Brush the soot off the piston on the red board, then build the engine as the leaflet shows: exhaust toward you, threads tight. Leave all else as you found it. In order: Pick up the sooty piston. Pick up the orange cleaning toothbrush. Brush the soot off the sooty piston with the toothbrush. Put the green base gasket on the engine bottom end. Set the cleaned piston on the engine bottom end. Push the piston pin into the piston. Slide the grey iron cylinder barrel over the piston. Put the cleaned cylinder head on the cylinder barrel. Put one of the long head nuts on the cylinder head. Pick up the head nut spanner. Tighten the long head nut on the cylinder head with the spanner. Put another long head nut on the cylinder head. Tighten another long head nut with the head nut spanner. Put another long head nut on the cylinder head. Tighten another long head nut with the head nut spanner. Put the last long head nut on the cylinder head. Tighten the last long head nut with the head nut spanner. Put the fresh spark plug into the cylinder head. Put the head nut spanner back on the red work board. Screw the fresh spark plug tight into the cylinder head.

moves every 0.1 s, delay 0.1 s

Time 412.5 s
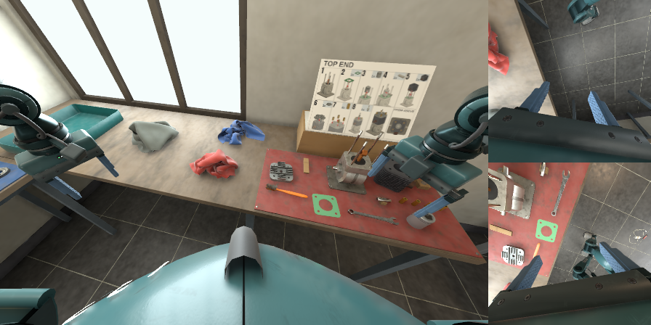C546 R589585306500600500536500407110e632539245 L406585310500600500438500422075e364537242 E500546

B552474449
B547477454
B541480460
B534484467
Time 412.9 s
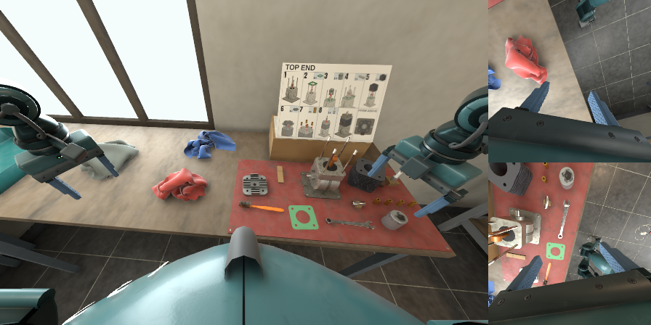C546 R589585306500600500536500407110e632539245 L406585310500600500438500422075e364537243 E500546

B527488474
B519492481
B511495489
hold
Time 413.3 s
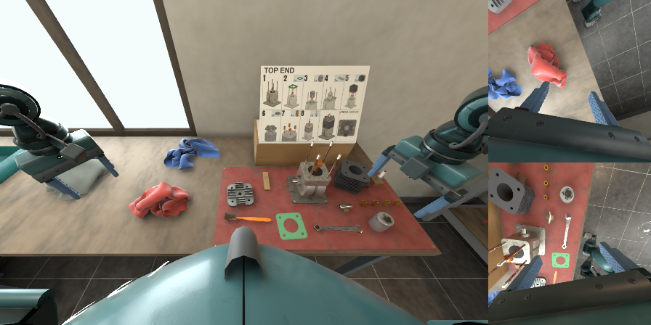C546 R589585305500600500536500407110e633539245 L406585310500600500438500422075e365537246 E500546

hold
hold
hold
hold
